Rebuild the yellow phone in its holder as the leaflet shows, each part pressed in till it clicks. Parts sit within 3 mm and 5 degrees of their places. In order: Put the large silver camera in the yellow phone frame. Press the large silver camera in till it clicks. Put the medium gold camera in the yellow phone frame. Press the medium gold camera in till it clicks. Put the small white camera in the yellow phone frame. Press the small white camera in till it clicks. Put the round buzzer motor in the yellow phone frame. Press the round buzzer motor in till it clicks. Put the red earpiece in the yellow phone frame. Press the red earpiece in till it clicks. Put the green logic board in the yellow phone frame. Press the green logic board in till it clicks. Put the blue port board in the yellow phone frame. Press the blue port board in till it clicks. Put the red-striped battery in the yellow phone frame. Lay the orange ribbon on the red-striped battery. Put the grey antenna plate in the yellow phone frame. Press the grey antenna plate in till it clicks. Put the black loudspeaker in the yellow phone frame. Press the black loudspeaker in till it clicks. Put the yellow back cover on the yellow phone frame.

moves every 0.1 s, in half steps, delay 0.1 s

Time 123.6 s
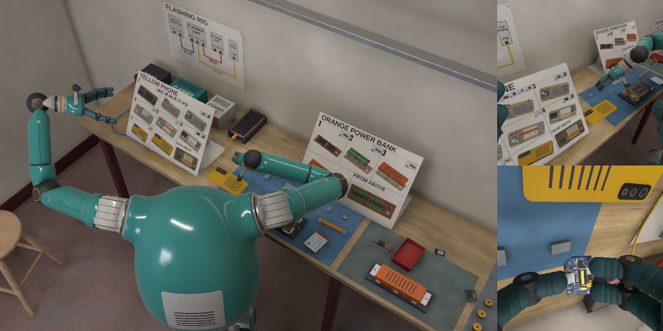C549 R497887579490579560415462536017t500481630i512515631m488515631e574851515 L380800578593529521521504402126t500575645i512426647m488426647e331838517

B483467447
B482465445
B482465445
B482465445
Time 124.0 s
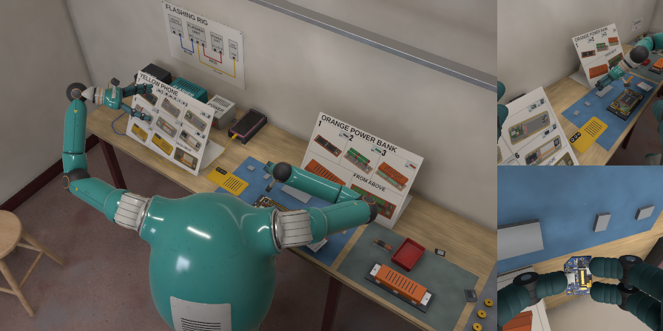C549 R525887564498579561421462548017t500481630i512515631m488515631e590851493 L410800580595529507506504400126t500575645i512426647m488426647e349838526

B482466446
B483468449
B485470452
B487473457
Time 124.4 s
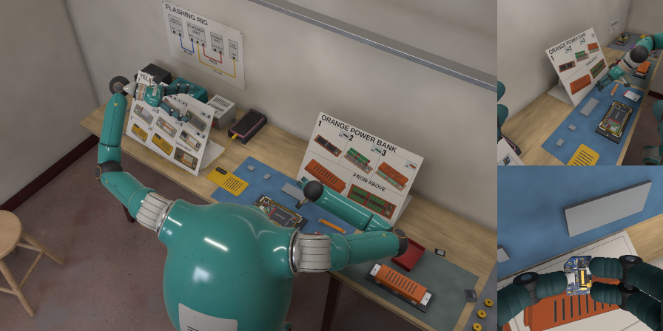C549 R558887540510579560431462561017t500481630i512515631m488515631e611851454 L448800576595529490488504401126t500575645i512426647m488426647e381838535

B488476462
B490480469
B493485476
B495490483
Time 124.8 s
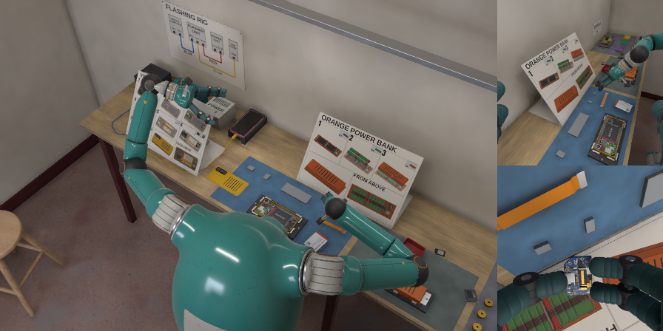C549 R575887522516579559438462568017t500481630i512515631m488515631e618851434 L470800571593529479477504403126t500575645i512426647m488426647e397838537

B497494491
hold
hold
hold
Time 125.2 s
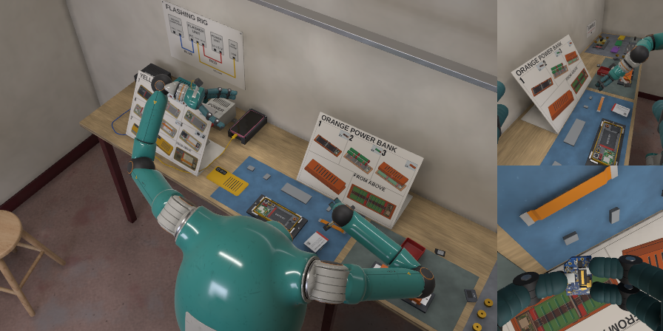C549 R579887518518579559440462570017t500481630i512515631m488515631e618851431 L474800569593529477475504403126t500575645i512426647m488426647e399838537

hold
hold
R474496500493496500500
R444492501483492501500
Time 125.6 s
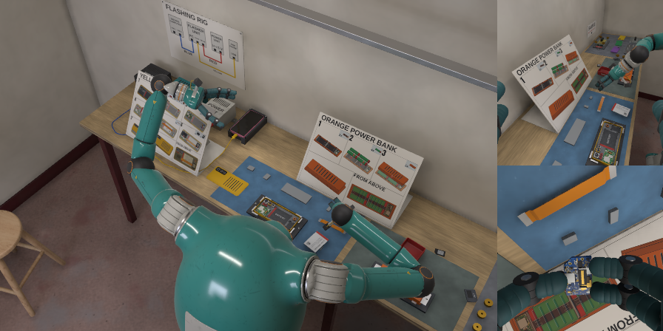C549 R579887519518579558440462570017t500481630i512515631m488515631e618851431 L474800570593529477475504403126t500575645i512426647m488426647e399838537

R418494504479488503500
R403498501478484505500
R397500499480482506500
R396504501480482506500
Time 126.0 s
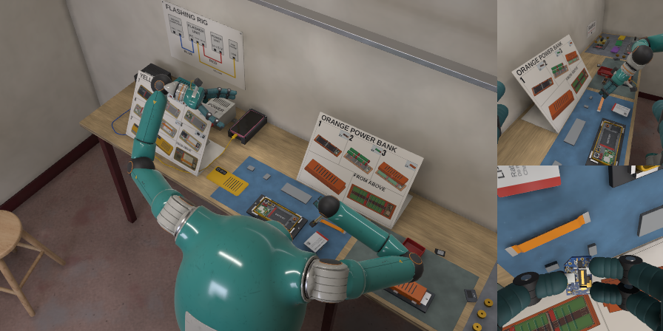C549 R559886519510588546433471568017t500481630i512515631m488515631e610853451 L474800570593529477475504403126t500575645i512426647m488426647e399838537

R398510502473482504500e442500584
R402516503466482504500e442478588
R414528503460484502500e443468582
R433538504456488502500e443466572
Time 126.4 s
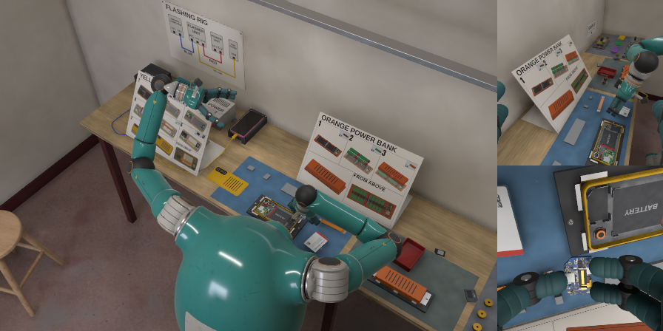C549 R539888519502595530426482564017t500481630i512515631m488515631e600852465 L474800570593529477475504403126t500575645i512426647m488426647e399838537

R459542504461490501500e455482547
R482542502473492501500
R494528501484496502500
hold
